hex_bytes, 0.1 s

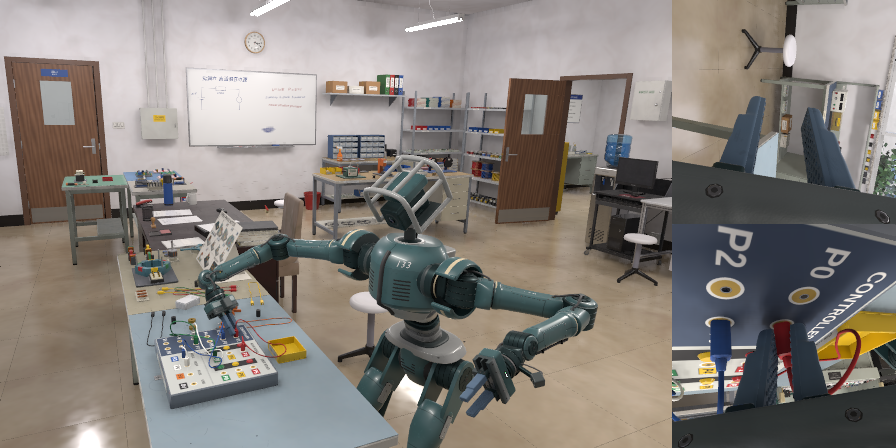R -338 781 1624, 53 76 -37, 56 1 83, 12. L 300 613 948, -70 36 -62, -43 -90 -3, 30. Base. Camera 846, 1 23 97, 100 -2 0

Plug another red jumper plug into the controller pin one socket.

800800800800800800C1B800800800800800800BAB800800800
